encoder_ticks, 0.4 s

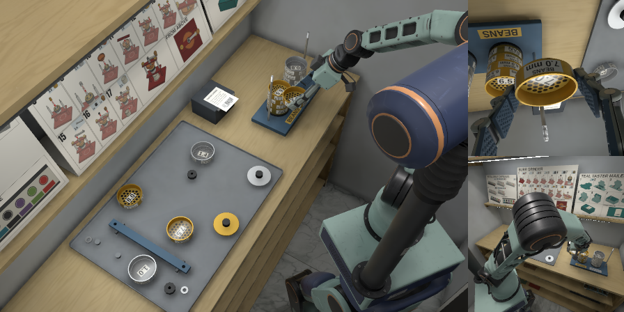R joints 57 36 54 116 -2 26 -61, 536 14 205, 32 41 -85, -77 64 1, 79. Torso joints 386. Base. Camera -323 571 1252, 55 -22 -81, -37 -93 0
2697,2463,2666,3371,2024,2338,1354,79,386,0,0,2048

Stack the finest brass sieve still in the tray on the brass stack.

2640,2613,2652,3150,1977,2473,1263,73,386,0,0,2048
